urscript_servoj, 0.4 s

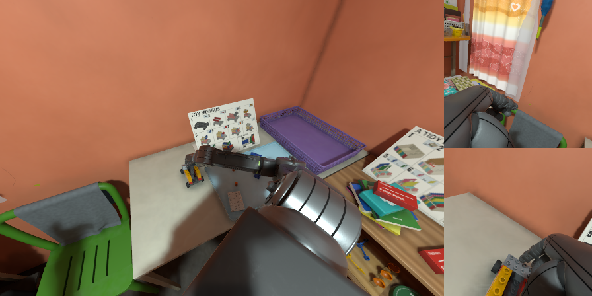R joints 10 52 -24 111 24 -60 64, 514 -302 861, 15 20 -97, 93 -37 6, 57, tips 13 -8 104, 13 85 105, 5 37 60, -8 34 52, -18 33 47. L joints -23 68 56 128 89 -65 68, 427 345 1199, 35 -72 -60, -90 -43 -1, 81, tips 13 10 103, 18 -89 104, 3 -89 105, -11 -90 102, -24 -88 86. Torso joints 752. Base. Head -50 44. Camera 106 -62 1427, 47 -55 -69, -76 -65 0
servoj([0.1777, 0.9095, -0.4239, 1.9316, 0.4211, -1.0460, 1.1096]) # right
rq_move(75) # right
set_thumb([0.013, -0.008, 0.104]) # right
set_index([0.013, 0.085, 0.105]) # right
set_middle([0.005, 0.037, 0.060]) # right
set_ring([-0.008, 0.034, 0.052]) # right
set_little([-0.018, 0.033, 0.047]) # right
servoj([-0.3949, 1.1783, 0.9722, 2.2362, 1.5534, -1.1339, 1.1848]) # left
rq_move(0) # left
set_thumb([0.013, 0.010, 0.103]) # left
set_index([0.018, -0.089, 0.104]) # left
set_middle([0.003, -0.089, 0.105]) # left
set_ring([-0.011, -0.090, 0.102]) # left
set_little([-0.024, -0.088, 0.086]) # left
set_torso([0.752])
set_base([0.000, 0.000, 0.0000])
set_head([-0.8681, 0.7607])

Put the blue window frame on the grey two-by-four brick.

servoj([-0.1094, 1.1541, -0.3155, 2.0210, 0.1790, -0.8368, 1.1859]) # right
rq_move(74) # right
set_thumb([0.013, -0.009, 0.104]) # right
set_index([0.013, 0.087, 0.105]) # right
set_middle([0.005, 0.037, 0.062]) # right
set_ring([-0.008, 0.034, 0.055]) # right
set_little([-0.018, 0.032, 0.050]) # right
servoj([-0.3948, 1.1792, 0.9718, 2.2355, 1.5533, -1.1336, 1.1850]) # left
set_base([0.000, 0.000, 0.0003])
